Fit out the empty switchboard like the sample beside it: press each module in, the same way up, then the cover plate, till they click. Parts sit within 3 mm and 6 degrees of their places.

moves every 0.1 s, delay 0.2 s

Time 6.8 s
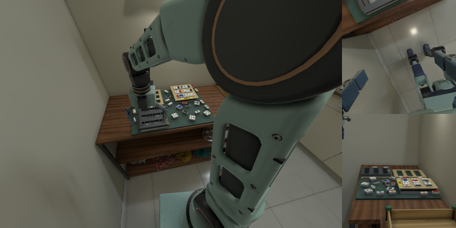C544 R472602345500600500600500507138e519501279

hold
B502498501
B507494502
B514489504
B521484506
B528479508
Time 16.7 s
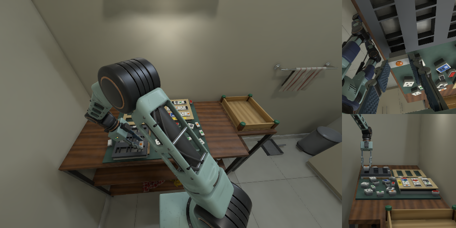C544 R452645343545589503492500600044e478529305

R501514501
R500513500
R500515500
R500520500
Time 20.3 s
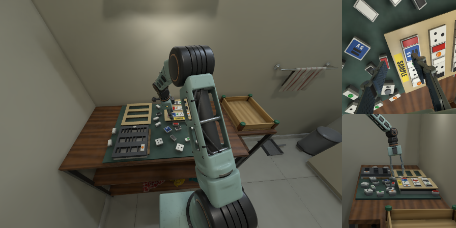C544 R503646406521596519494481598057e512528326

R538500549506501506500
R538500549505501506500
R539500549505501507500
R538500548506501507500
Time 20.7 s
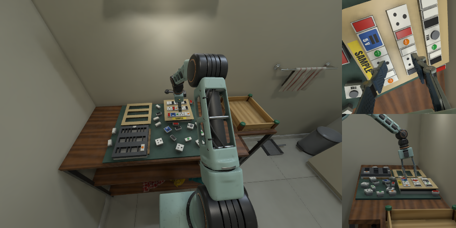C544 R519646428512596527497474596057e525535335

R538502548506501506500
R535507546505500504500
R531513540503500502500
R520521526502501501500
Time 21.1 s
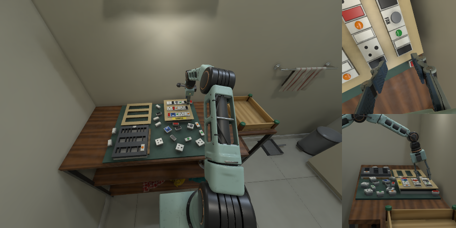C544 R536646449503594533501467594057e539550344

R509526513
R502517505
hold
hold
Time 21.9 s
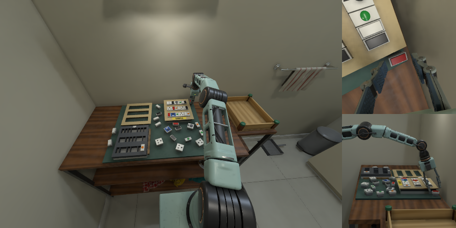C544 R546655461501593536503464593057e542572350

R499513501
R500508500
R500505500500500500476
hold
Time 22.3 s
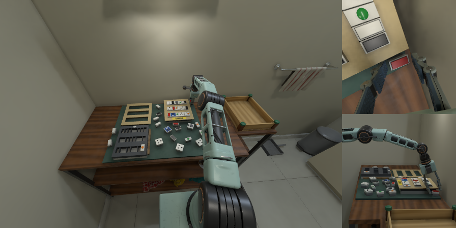C544 R546661462501593536502464593057e542578351

hold
hold
hold
hold
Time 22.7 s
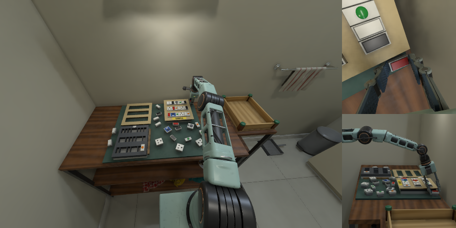C544 R546662462501593536502464593045e542579352

R500498500
R500485500
R499468499
R493456493
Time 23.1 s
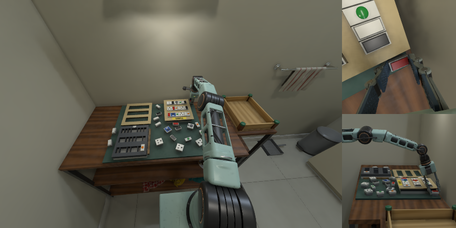C544 R546662462501593536502464593045e542579352

R484454487
R471469476
R460487466500499500500
R453497460
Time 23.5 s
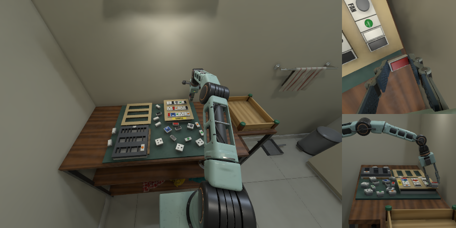C544 R543645460501593536502464593045e541563348

R453499459499498500500
R453501459
R453501459
R453501459499499500500
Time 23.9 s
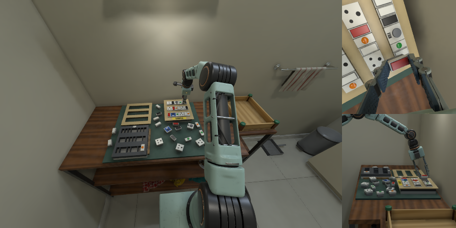C544 R524642444500593537501463593045e534541339

R453501459499498500500
R453500460
R452500459499499500500
R453500459499499500500
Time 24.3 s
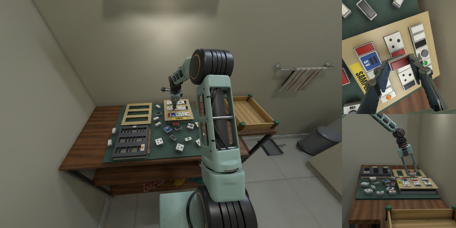C544 R504642426500593537499463593045e523529330

R453500459499498500500
R454500460
R453500460
R454500460499499500500
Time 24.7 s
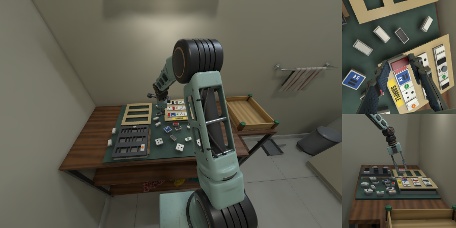C544 R483642408499593536497464593045e511522320

R453500459
R452500459500499500500
R453501459500498500500
R454500460
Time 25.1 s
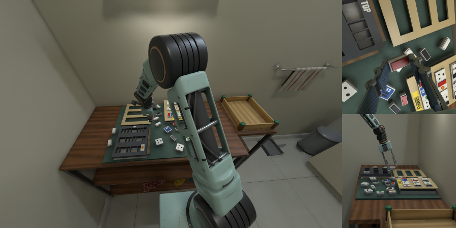C544 R462642391498593536496464593045e500519310

R454500459
R453501460499499500500
R454504461
R465510470500499500500
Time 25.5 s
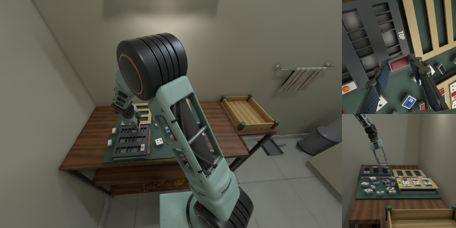C544 R442642373498593536495464593045e489519301

R477515480
R488512490
R496505497
hold
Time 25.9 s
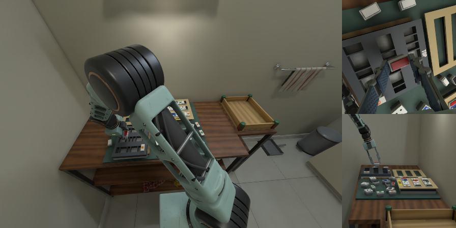C544 R426646360498593536493464593045e480522296

hold
hold
R501507500
R502514500
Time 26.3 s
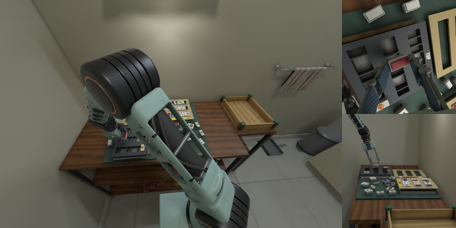C544 R425647359497593536493464593045e479523296

R501515501
R500511500
R500507500
R500505500
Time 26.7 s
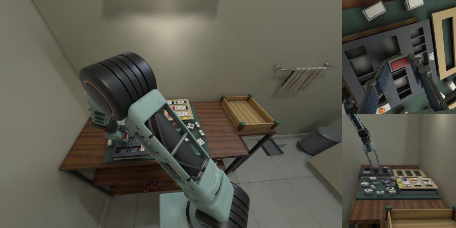C544 R426652359498593536493464593045e477525297

hold
hold
R500501500500500500516
R500499500499500500500
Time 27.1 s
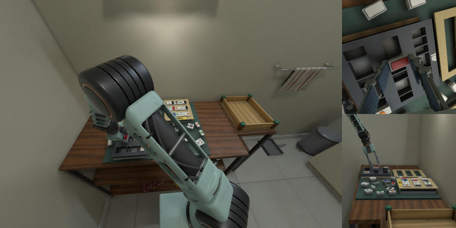C544 R426653359497593536494464593045e476526297

R500492500496500500500
R500485501491501499500e514497515
R501488504479501498500e518509537
R500494504469500497460e518525554
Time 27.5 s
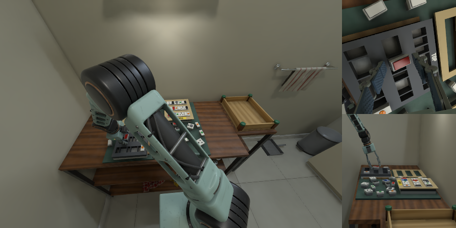C544 R426652359497594534494466594061e478525298

R500497504477499499500e512522540
R499498501490499501500e505510516
hold
R500500500
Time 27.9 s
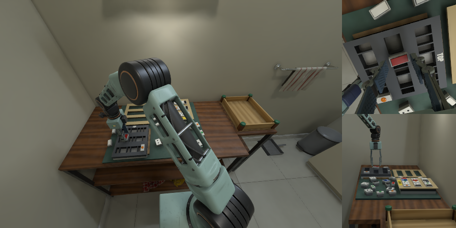C544 R426648360500600502493498600047e484531313

hold
hold
R500503500
R500507500
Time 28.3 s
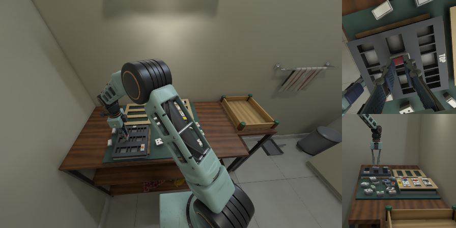C544 R426648360500600500493500600021e484532315

R500514500
R500519500
R500520501
R500515501
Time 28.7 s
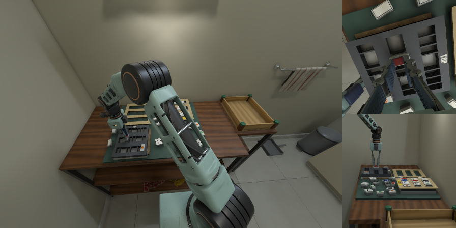C544 R425650360499600500493500600021e483533316

R500509501
R500499501
R500498501
hold
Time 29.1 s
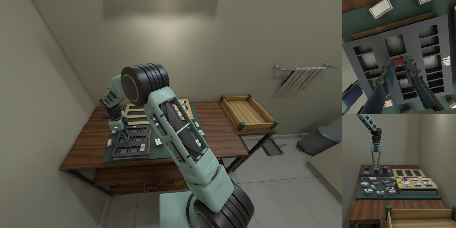C544 R425653360500600500493500600021e483534317

R500499500
hold
hold
hold
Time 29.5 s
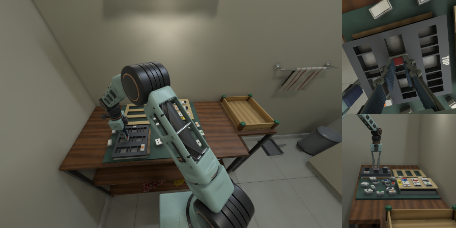C544 R426653360500600500493500600021e483534316

R504495508500501500500
R509490517500502500513
R517492531500505502500
R523497542500509504500
R526500550500514506500
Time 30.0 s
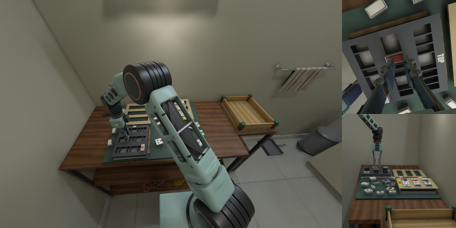C544 R427650364500600500494500600021e485534317

R527500551500516507500
R528500551501517508500
R528500552502518508500
R527500552503518507500
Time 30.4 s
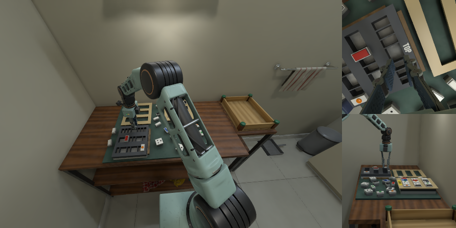C544 R438650383492600501513500599028e493536326

R527501552503518507500
R527500551503517507500
R527500551504517507500
R527500552505518507500
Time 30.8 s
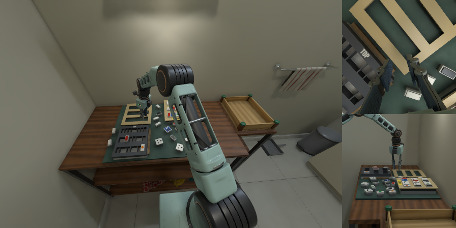C544 R450650406482598507539500592034e502541334

R527500551505517506500
R527501551505516505500
R526504548505515505500
R520510537504510503500
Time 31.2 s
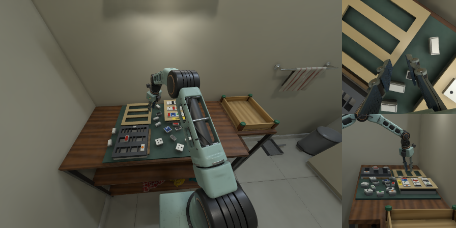C544 R462649429475595519561500579034e509549341

R512514523502504502500
R505511511
R501504503501500500500
hold
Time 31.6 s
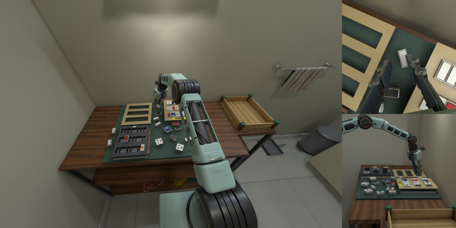C544 R471653445474593526572501569034e512561346

hold
R501506502500499500500
R501511504500498500500
R501514503
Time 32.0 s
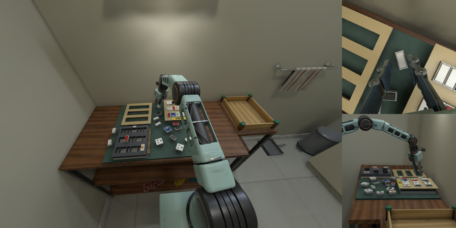C544 R471654446474593527572500569034e512562347

R500513501
R500509500
R500505500500500500477
hold
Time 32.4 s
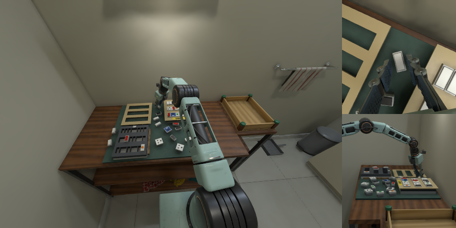C544 R472659447474593526571500570034e513567348

R500500500
hold
hold
hold
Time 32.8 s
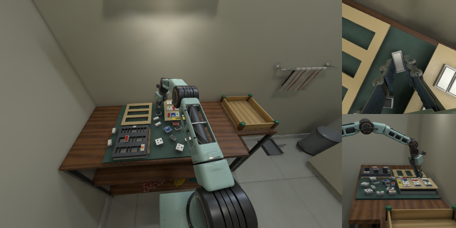C544 R472660447473593526571500570021e513567348

R500497500
R500483500
R499468497
R493461482500504500500
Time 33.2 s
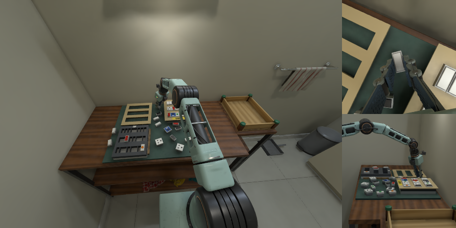C544 R472660447474593526571500570021e513567348

R486466464500509500500
R481478450500514499500
R479491442499518499500
R479500440499519499500
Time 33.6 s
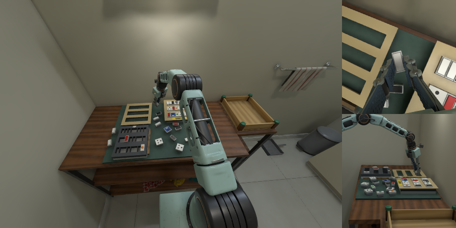C544 R468646439475592529576500565021e511550341

R479501440499519499500
R479501440499520499500
R479501439499520499500
R479501439499520499500
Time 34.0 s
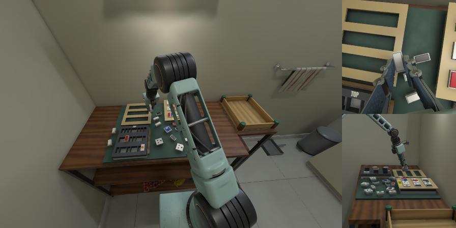C544 R460643414484592535591500542021e499530323

R480502443499519499500
R483504453499513499500
R487506465500507500500
R494505482500503500500
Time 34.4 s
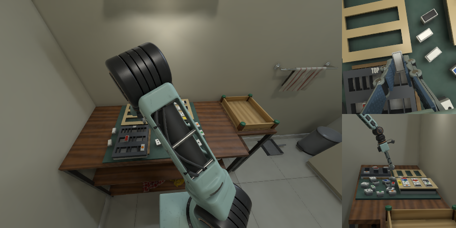C544 R451644388495593538599500514021e483523301

hold
hold
R500500501499500500500
R500500500
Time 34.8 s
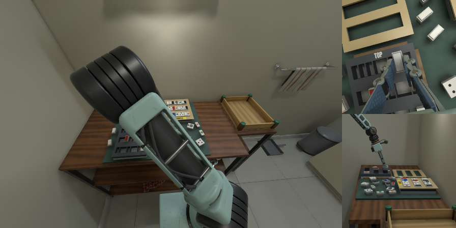C544 R447645379498592538600500507021e478523293

hold
R500502500
R499508500
R499515500500499500500
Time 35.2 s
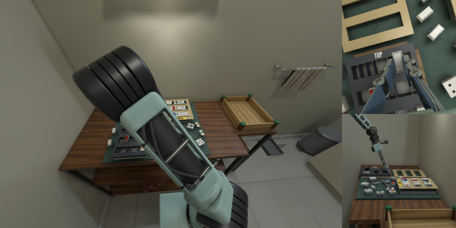C544 R447645379498593537600500507021e478523294

R499516500
R500514499
R500513499
R500515500
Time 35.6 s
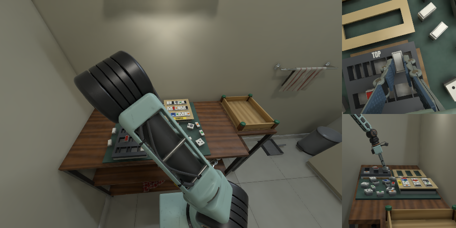C544 R447650379497593537600500508021e476525296

R500521499
R500523499
R500514499
R500505500
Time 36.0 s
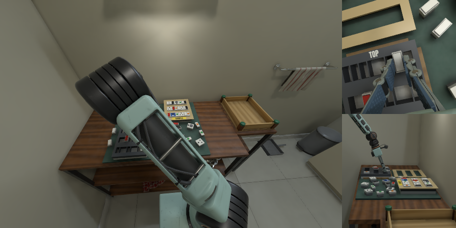C544 R446655379497592538600500507021e474528298

R500501499
hold
hold
R500501499499500499512
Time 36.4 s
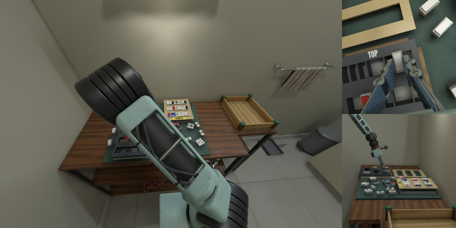C544 R447656379497592539600500507020e474528297

hold
hold
R500500501
R502495502499499500500
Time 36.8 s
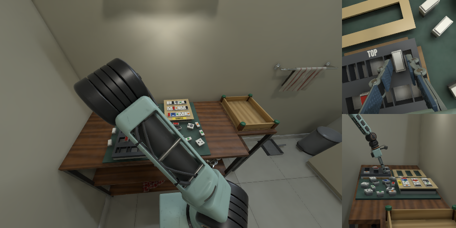C544 R447656378497592538600500507033e474528297

R506485504
R516482511495493499525e522488512
R529488519488484497500e535493533
R539494526483476496500e544500548
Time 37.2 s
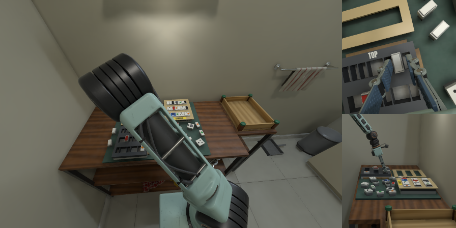C544 R449652380497593537600500510033e476526298

R546498530480472494500e542512554
R546502529481472493500e532524551
R536511522486479494500e518527538
R522516513493488496500e507521524
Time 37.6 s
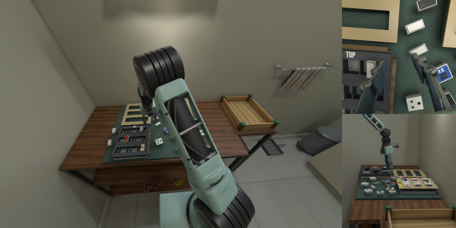C544 R466650391496599511590499544058e491527315

R509510505498495498500e501510510
hold
R500500500500500500500
hold
